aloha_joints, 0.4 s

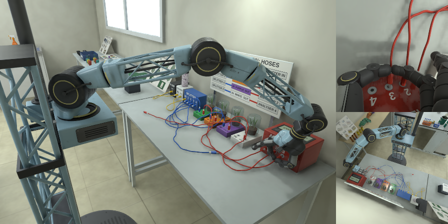R joints 34 71 0 53 18 68 -137, 803 -410 39, 2 34 -94, -7 94 34, 0, tips 0 -14 159, 30 95 176, 0 8 161, -30 95 176. Torso joints 609. Base. Camera -23 -839 659, 46 78 -43, 86 -51 0
[0.600, 1.242, 0.002, 0.918, 0.319, 1.187, -2.383, 0.00, 0.000, -0.014, 0.159, 0.030, 0.095, 0.176, 0.000, 0.008, 0.161, -0.030, 0.095, 0.176, 0.609, 0.000, 0.000, 0.000]

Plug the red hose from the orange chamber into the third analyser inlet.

[0.600, 1.246, 0.003, 0.912, 0.319, 1.187, -2.382, 0.00, 0.000, -0.001, 0.151, 0.030, 0.094, 0.176, 0.000, -0.012, 0.148, -0.030, 0.094, 0.176, 0.609, 0.000, 0.000, 0.000]
